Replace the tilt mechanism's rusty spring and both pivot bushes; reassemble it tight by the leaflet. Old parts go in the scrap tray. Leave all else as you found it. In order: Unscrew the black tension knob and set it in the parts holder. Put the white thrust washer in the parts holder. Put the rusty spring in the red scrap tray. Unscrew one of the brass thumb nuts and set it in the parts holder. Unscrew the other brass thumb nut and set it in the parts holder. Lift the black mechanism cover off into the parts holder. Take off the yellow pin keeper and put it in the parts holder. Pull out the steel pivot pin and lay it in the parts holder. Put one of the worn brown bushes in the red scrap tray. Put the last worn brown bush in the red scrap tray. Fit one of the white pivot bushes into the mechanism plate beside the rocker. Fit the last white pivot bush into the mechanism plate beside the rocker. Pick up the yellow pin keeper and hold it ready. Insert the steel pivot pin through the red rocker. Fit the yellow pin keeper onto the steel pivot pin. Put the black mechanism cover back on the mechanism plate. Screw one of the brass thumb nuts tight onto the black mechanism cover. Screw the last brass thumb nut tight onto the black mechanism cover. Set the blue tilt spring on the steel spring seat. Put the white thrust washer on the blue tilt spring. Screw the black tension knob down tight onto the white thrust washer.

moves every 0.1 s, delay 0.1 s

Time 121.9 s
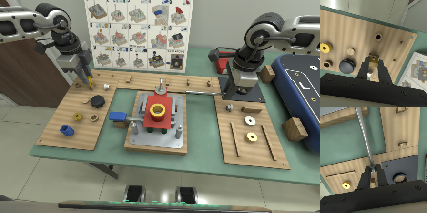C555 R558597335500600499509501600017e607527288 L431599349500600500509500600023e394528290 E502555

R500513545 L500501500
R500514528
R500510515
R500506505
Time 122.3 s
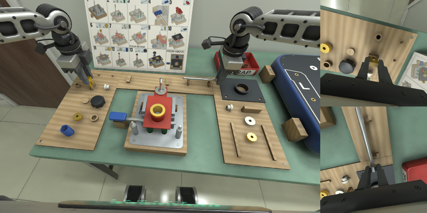C555 R558602351500600499509501600017e598530295 L431599349500600500509500600023e394528290 E502555

hold
R499500500
hold
hold
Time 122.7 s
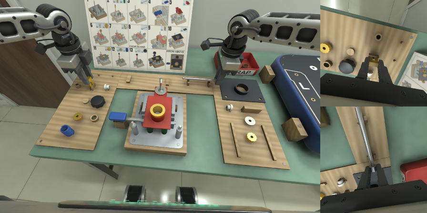C555 R558604352500600500509500600017e598531295 L431599349500600500509500600023e394528290 E502555

hold
L500500500500500500513
R500501500500499500500
R500504500
R499507501
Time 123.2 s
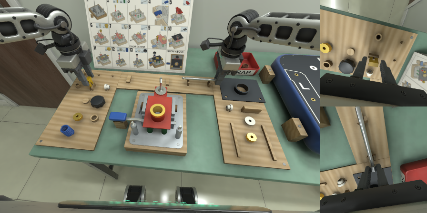C555 R558604352500600500509500600017e598531295 L431599349500600500509500600036e394528290 E502555

R499507501
R500506500 L500499500
L500495500
L501490500
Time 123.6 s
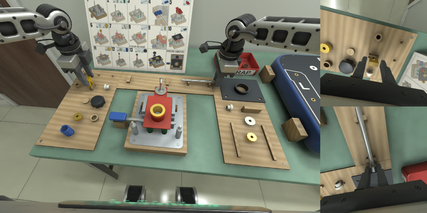C555 R558607352500600500508500600017e597532295 L431599349500600500509500600036e394528290 E502555

R500500500 L500484500
L500481500
L500483500
L500488500
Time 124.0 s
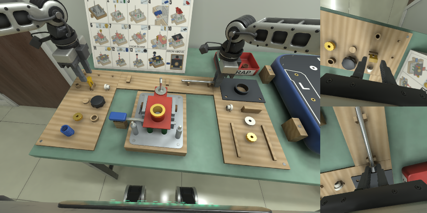C555 R558607352500600500508500600017e597532295 L432592349500600500509500600036e393525289 E502555

L500493500
hold
hold
hold
